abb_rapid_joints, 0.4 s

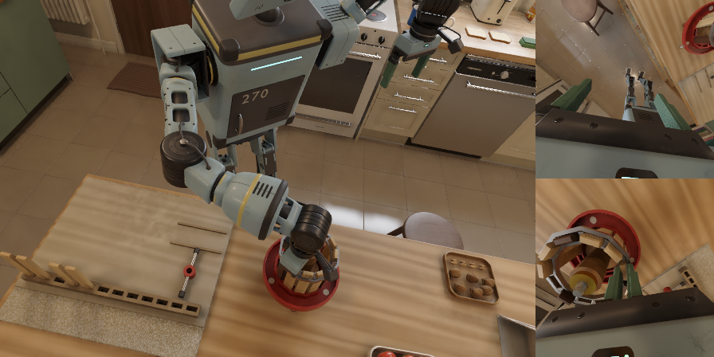R joints 103 25 -95 63 -87 86 18, 594 -198 214, 0 0 -100, 35 -94 0, 9. L joints -2 142 39 108 142 -87 42, 351 251 494, 0 0 -100, 0 -100 0, 110. Torso joints 500. Base. Camera 799 -477 986, -49 36 -79, 50 86 9
T_ROB_R: MoveAbsJ [103.2,24.7,-95.3,63.0,-86.7,86.2,17.8], vmax, fine, tool0;
T_ROB_R: g_MoveTo 9.0;
T_ROB_L: MoveAbsJ [-2.2,142.2,39.0,107.9,142.0,-86.7,41.6], vmax, fine, tool0;
T_ROB_L: g_MoveTo 110.0;
Set_torso [499.8];
Set_base [0.0,0.0,0.0];

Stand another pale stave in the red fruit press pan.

T_ROB_R: MoveAbsJ [103.3,24.9,-95.4,63.4,-86.8,86.2,18.1], vmax, fine, tool0;
T_ROB_R: g_MoveTo 31.6;
T_ROB_L: MoveAbsJ [-2.0,142.2,39.1,107.9,142.0,-86.8,41.6], vmax, fine, tool0;
